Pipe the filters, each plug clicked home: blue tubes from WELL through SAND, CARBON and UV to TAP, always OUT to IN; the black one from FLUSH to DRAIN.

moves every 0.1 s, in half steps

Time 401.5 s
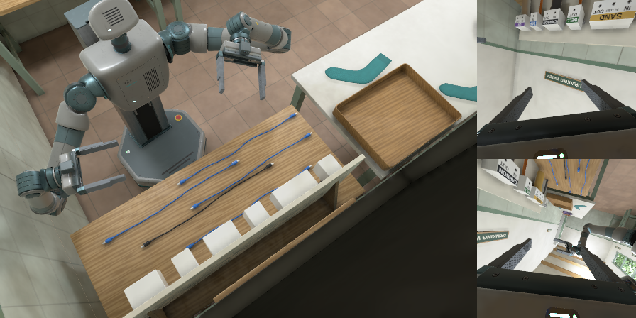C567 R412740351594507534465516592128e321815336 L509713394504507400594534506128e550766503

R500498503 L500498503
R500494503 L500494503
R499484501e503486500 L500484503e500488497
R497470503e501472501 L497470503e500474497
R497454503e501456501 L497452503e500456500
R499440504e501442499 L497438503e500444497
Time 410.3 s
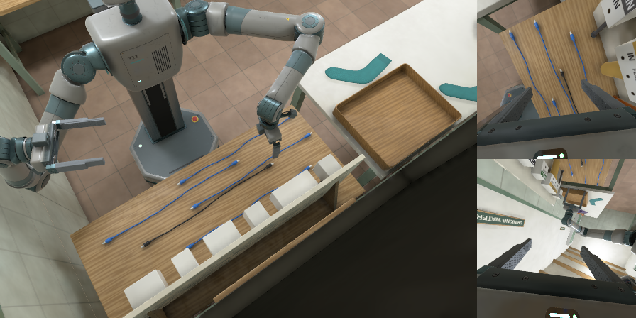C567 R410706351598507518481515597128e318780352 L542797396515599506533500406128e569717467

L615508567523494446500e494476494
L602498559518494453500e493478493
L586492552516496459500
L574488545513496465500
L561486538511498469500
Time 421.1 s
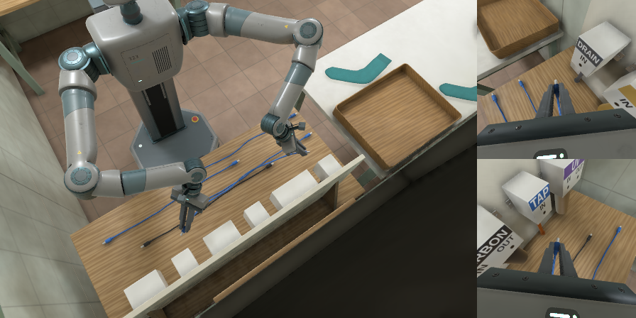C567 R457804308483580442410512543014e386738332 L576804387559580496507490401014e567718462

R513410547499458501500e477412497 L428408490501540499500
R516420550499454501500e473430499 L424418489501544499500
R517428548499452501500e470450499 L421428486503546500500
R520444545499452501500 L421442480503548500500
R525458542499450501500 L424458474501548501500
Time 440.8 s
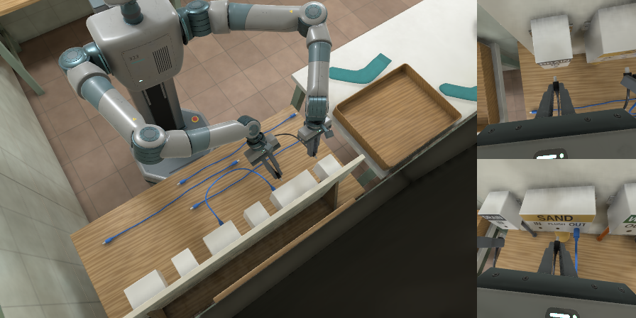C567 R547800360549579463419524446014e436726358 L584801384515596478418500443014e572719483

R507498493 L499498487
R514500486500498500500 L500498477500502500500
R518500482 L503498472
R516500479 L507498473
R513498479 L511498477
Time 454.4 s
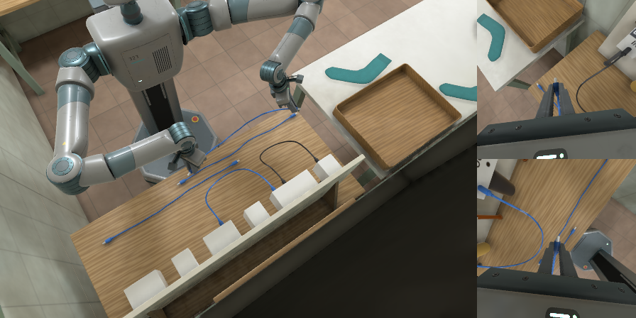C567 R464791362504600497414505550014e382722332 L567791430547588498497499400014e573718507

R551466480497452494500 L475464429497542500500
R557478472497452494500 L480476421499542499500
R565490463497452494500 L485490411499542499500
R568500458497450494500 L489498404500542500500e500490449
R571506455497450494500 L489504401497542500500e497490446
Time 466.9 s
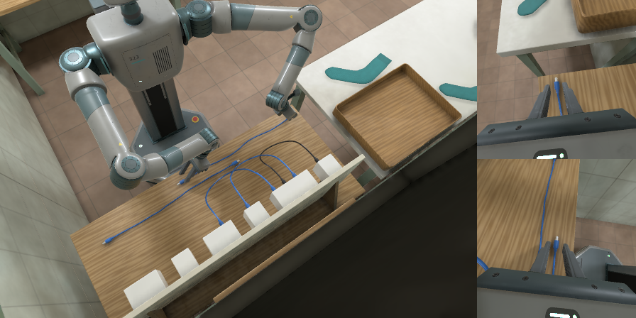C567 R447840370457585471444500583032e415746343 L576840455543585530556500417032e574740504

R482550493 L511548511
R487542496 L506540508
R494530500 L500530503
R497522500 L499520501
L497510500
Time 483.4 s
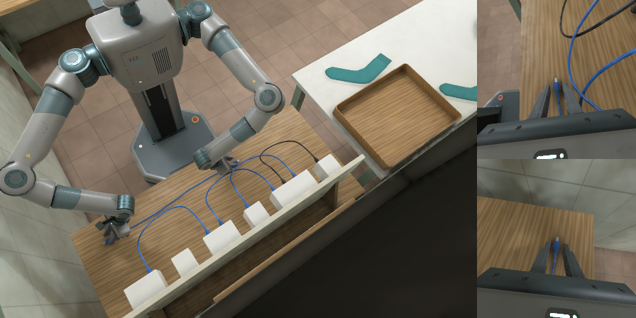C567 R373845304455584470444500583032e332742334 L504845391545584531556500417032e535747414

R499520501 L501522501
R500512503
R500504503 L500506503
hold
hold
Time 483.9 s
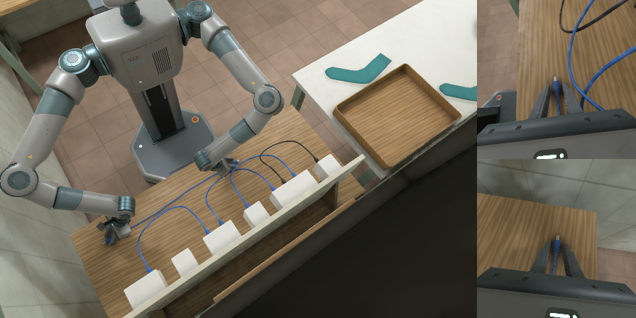C567 R373848304455584470444500583032e333744334 L504848391545584530556500417032e534749414

R500496503499500499468 L500498503499502501468
hold
hold
R501496501500500500500
R501498501
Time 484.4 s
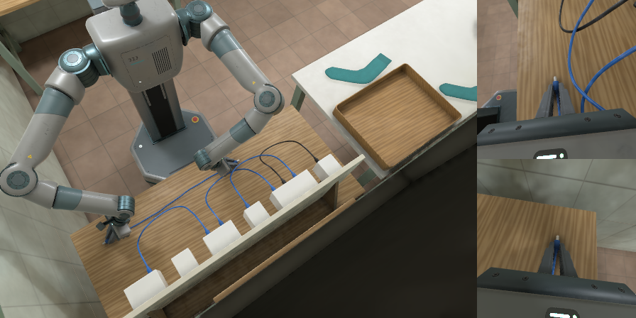C567 R373848304456584470444500583014e332744334 L504848391544585530555500417014e534749414

hold
R500490503 L500492503
R501476504 L500478503
R501454504 L499456501
R503432506e492460500 L497434500
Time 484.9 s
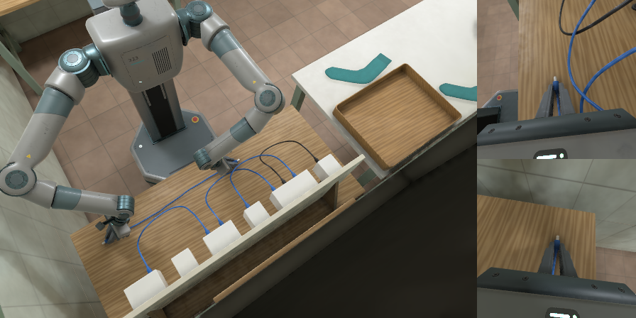C567 R373845304456585470444500583014e331743335 L504845391544585529555500417014e535747415

R503424506e494458500 L497426500
R504428504 L499430501
R501448504 L500450503501498499500
R501470501
L500488503
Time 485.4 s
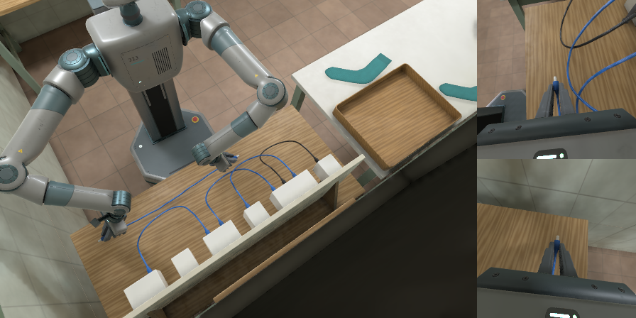C567 R374833304456585470444500583014e329736335 L503833391544585530556500417014e536740415

hold
hold
hold
R500484506500498500500 L496486501500504500500
R499470507500494500500 L489472500497506500500
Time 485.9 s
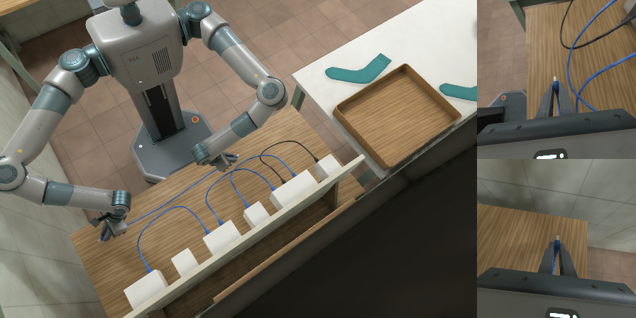C567 R374832304456584470444500583014e329735335 L503832391545584530555500416014e536739415

R497444511500490500500 L476446496497510500500
R496422516500486500500 L466422494497514500500
R497398520500480503500 L455398491497520500500e473412482
R496384521500478503500 L449384489496524501500e459386479
R500380517500472503500 L443382480496528501500e455388480
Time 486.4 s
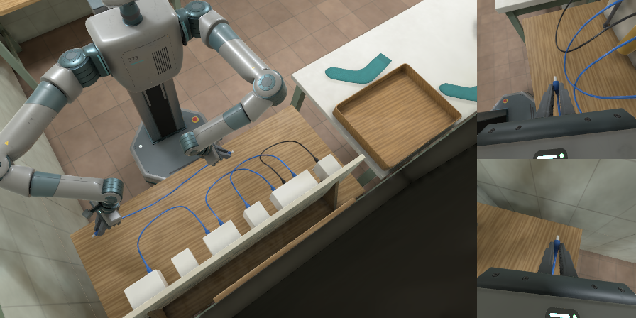C567 R373814307460584464434500575014e322728338 L495814389548585521544498410014e532726412

R503388511500468503500 L441388472496532501500e451408482
R510402501500462503500 L439402456494536500500e451428482
R517414494501458504500 L439416442493542501500e448438482
R524424487501456504500 L438428429493546501500e446450480
R528432483500452503500 L436434422490548501500
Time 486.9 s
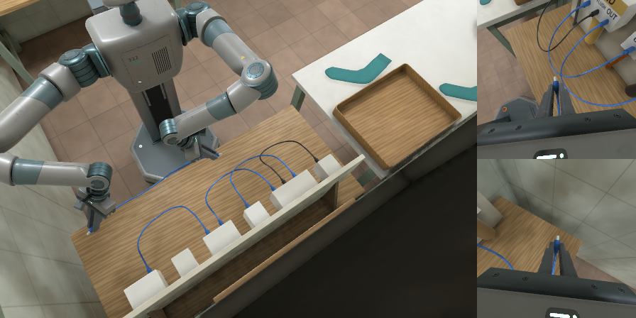C567 R376796306470584455415498553014e314720343 L482796377551586504517494402014e522709408

R531438477500450503500 L436438417490550501500
R533446473500450503500 L441444412490550501500
R537456466500450503500 L443458404490550501500
R545470458499450501500 L448472394490550501500
R552484448499450501500 L453486383490552501500
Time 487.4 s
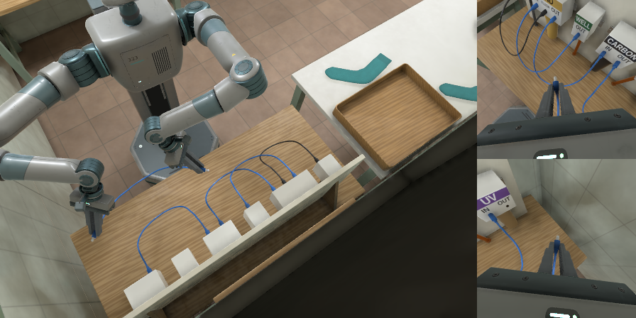C567 R383787299486584447402496520014e310717346 L470787358547586481483488402014e513704405

R557496441499450501500e506498497 L456498374490552501500
R559504435500450503500 L459504368489552503500e480536480
R561506434500450503500 L460508367489550503500e483542480
R561508434499450501500 L460510367489550503500
R559510435499450501500 L462512368489550503500
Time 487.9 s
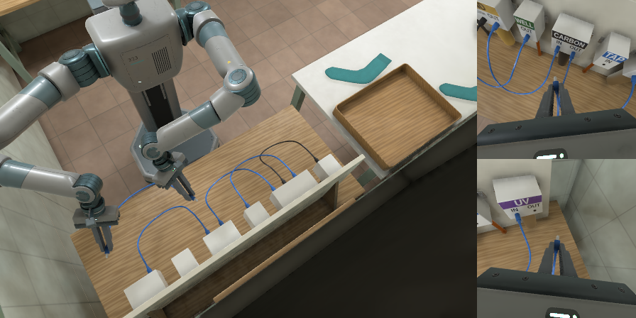C567 R395789285503584446401494485014e312716345 L462788330536585461450483415014e508709401

R555516439499452501500 L459518374490548501500
R552522445499456501500 L459524380490544501500
R548530449500460500500 L459532388490540501500
R547534453500462500500 L460540395492538503500
R541536459499466501500 L463540407492534503500
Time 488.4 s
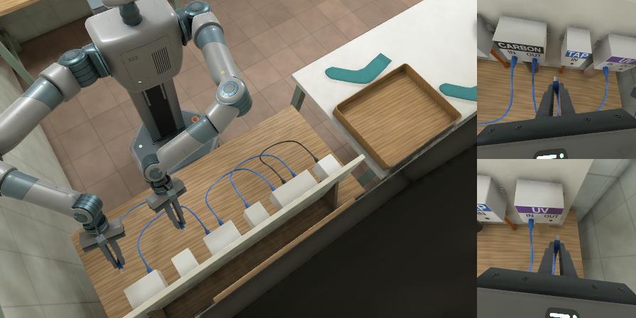C567 R406795274519584449410494457014e316719342 L454795306522583449428478434014e502718397

R537534466499470501500 L469538418493530501500
R528526475499478501500 L476530439493524501500
R520518483500484500500 L483520458496516501500
R511508492 L490512479496510501500
hold
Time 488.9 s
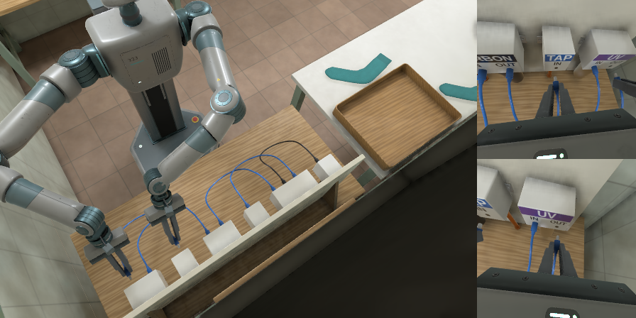C567 R410800269525584452417493445014e320722340 L449800295514581443419476446014e497725394

hold
hold
hold
hold
hold
hold
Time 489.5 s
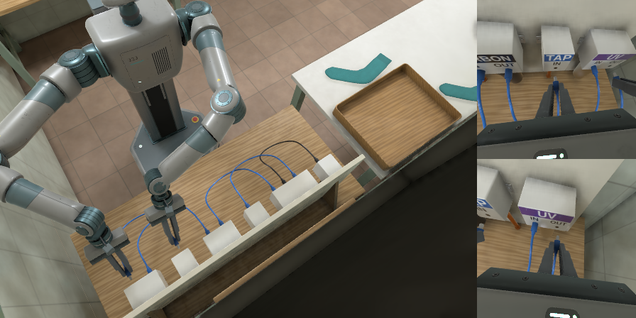C567 R410800269525584452417493445014e320722340 L449800295513581443419475446014e497726394

hold
hold
R510498496e518494493 L503496492
R520500489 L507496479
R524500482 L510498473
R521500479 L513498476
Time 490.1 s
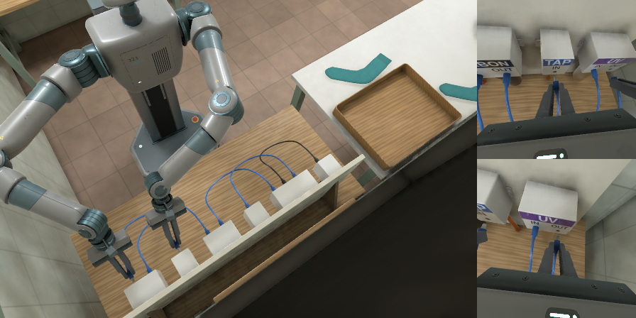C567 R413800266525584452417493445014e323721338 L450800291513581443419476446014e496727394

R517498480 L513498479
R514496483 L513496482
R514496483 L516496482
R516496482 L516496482
R517496477 L518496476
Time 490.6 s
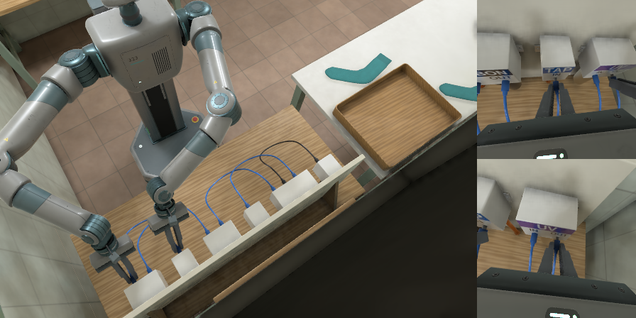C567 R416800263525585453417493445014e327721337 L452800288513582444419476446014e494729393

R521496470497500500500 L523496469
R524498465 L527498462
R525498460 L528496460
R525498460 L528498460
hold
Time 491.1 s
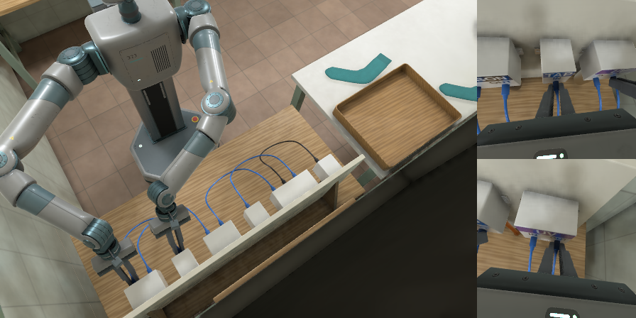C567 R417800261523586455417493445014e333722335 L454800286512583446420476445014e490731393

hold
hold
hold
hold
R511498483 L514500480
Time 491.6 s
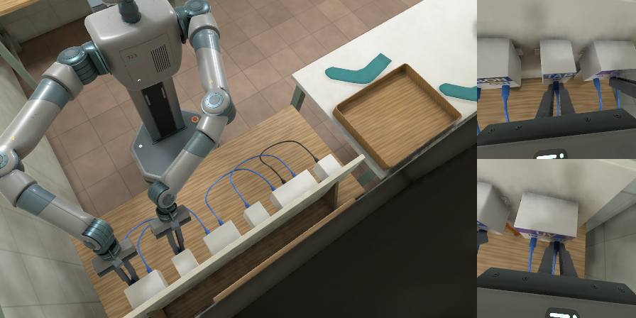C567 R417800260523586454417493445014e334722335 L454800286512583446419476446014e490731392

R504500493 L507500493
R499500501 L501500501
R496498507 L497500508
R497498508
hold
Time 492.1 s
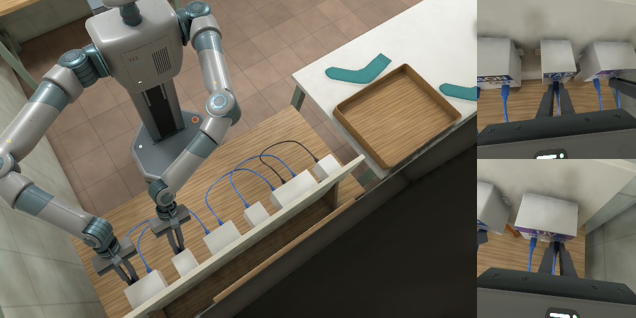C567 R417800260525584452417493445014e330721335 L454800286513581443419475446014e493729393

L500498508
hold
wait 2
R500494506500500500500 L500496506500500500500 B500500500
hold
hold
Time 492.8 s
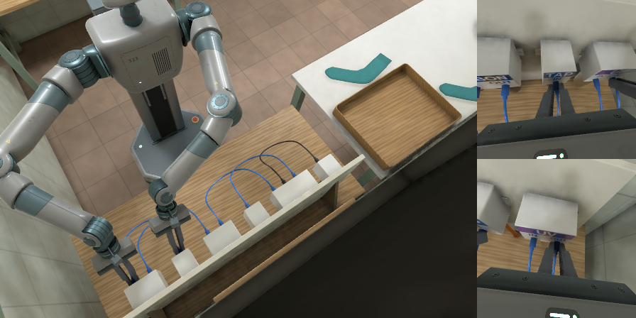C567 R417800260525584451417493445014e329722336 L454800286513581443419475446014e494729393

hold
R501496504
hold
hold
hold
R500496506500500500518 L500496506500500500518
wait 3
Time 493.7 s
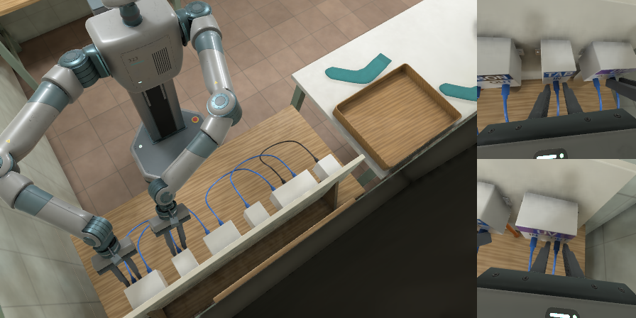C567 R417800261525584451417493445032e329721336 L454800286513581443419475446032e494729393

R500496503
R494492508 L497492511
R490480518 L493480521
R482462530501500501500 L490462535501500499500
R475444542501500501528 L487446549501500499528
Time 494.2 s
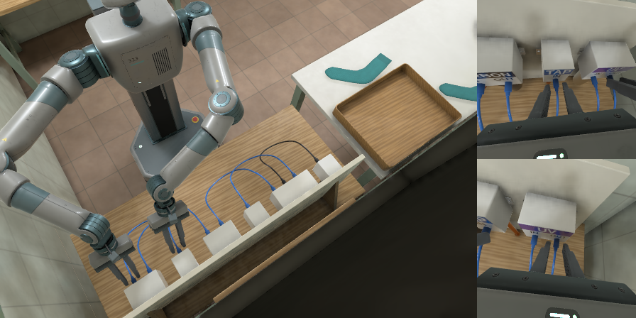C567 R415796263525584452417493445032e327721337 L453796289513581443419475446032e495726394

R459434555 L484436569
R446430565500500500500 L479430586
R429432573 L473432600
R421436579 L467436609
R419444575e411496555 L470444606501500501500
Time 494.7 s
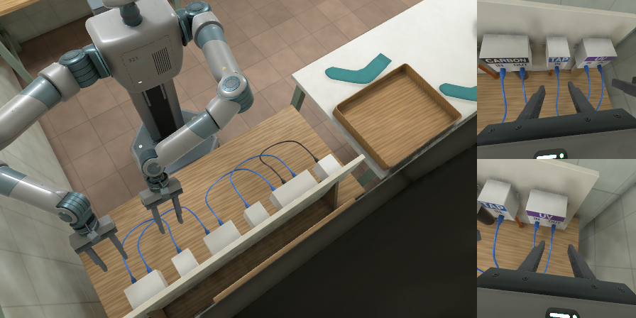C567 R403783276525584451417493445060e311718345 L447783307513581443419476446060e503714398

R426452568 L472452596
R445464552 L482464575
R462476538 L486476554
hold
R492494511 L497494514
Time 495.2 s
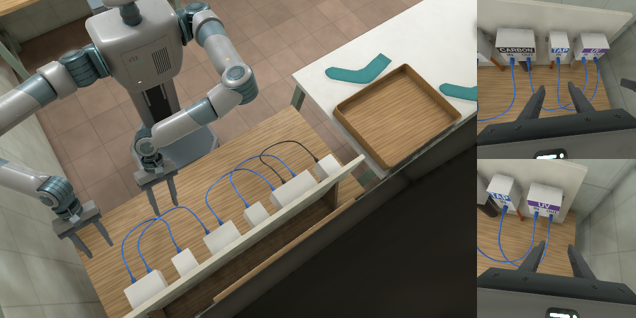C567 R393777285525584452417493444060e299718353 L444777319513581443419475446060e506706401

hold
hold
hold
hold
R500496503
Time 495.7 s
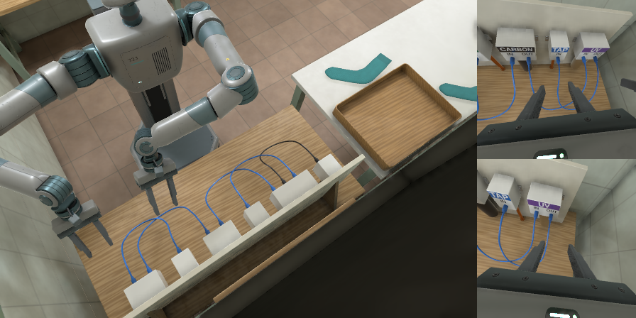C567 R393777285525584452417493445060e299718353 L444777319513581444419476446060e506706401

hold
hold
hold
hold
hold
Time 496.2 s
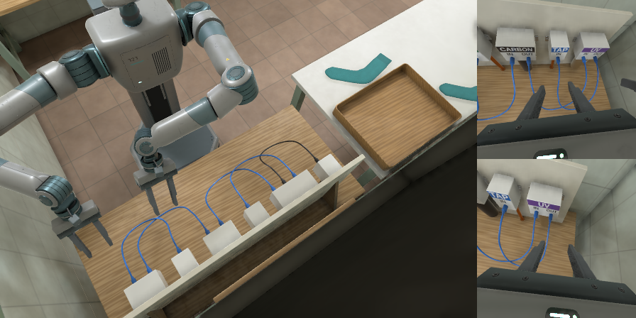C567 R393777285525584452417493445060e299718353 L444777319513581444419476446060e506706401

done
